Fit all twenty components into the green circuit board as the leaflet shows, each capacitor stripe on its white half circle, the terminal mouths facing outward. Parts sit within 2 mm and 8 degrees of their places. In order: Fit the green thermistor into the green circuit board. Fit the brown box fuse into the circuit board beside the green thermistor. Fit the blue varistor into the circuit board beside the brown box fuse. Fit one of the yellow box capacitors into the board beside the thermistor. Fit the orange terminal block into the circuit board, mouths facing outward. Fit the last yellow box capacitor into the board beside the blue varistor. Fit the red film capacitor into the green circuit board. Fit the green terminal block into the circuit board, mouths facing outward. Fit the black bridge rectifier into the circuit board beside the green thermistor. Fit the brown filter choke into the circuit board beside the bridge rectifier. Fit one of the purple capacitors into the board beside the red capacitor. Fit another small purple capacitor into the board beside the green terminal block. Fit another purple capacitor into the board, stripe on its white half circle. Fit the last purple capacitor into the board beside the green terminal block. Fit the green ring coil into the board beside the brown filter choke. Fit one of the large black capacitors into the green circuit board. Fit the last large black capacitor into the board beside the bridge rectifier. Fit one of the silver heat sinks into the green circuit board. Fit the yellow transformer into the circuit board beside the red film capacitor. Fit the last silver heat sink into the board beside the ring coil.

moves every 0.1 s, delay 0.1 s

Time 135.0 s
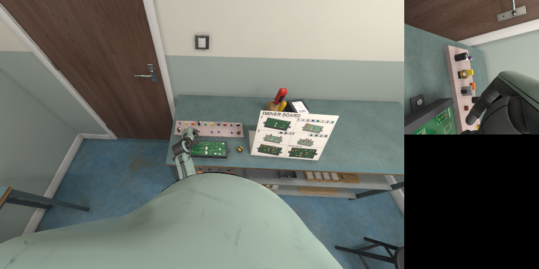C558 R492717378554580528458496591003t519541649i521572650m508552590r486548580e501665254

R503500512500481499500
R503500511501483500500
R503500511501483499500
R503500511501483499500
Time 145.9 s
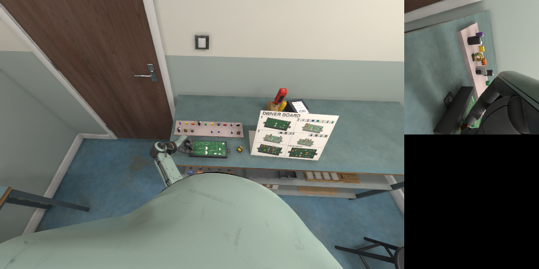C558 R484722363567574492507505600000t520544649i522570651m508553582r486550572e491663264

R500503500
hold
hold
Rt500504499i500496499
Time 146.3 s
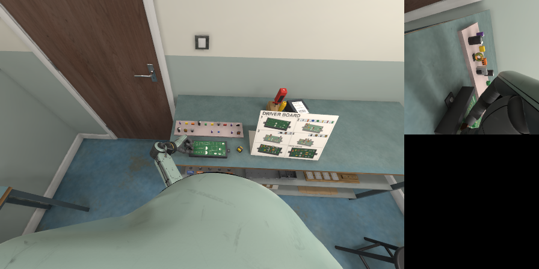C558 R484723363567574492507505600000t520544649i522570651m508553582r486550572e491663265

Rt500501500i500499500
Rt500499500i500501500
hold
Rt500499500i500501500
Ri500502500
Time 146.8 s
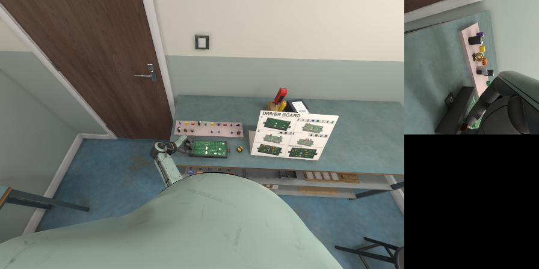C558 R484723363567574492507505600001t519542649i521571651m508553582r486550572e491663265

Rt501497500i500504500
Rt500496500i499506500
Ri499506500
Ri500506500
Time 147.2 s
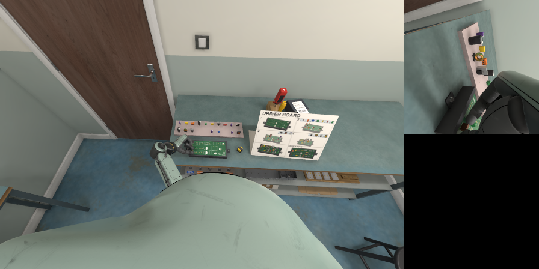C558 R484723363567574492507505600004t520539649i521573650m508553582r486550572e491663265

Ri500504500
hold
R500499500
R500492500
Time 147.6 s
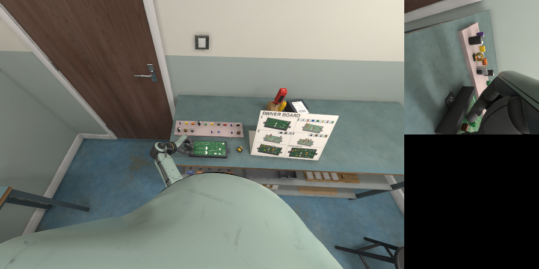C558 R484723363567574492507505600009t520538649i521578650m508553582r486550572e491663265

R503486502i500498501m500500502r500499502
R514486511501500501500t500501499i500497500r500499504
R527489522502500502500i500496500m500501504r500499505
R537494531503500503500m500500503r500499505
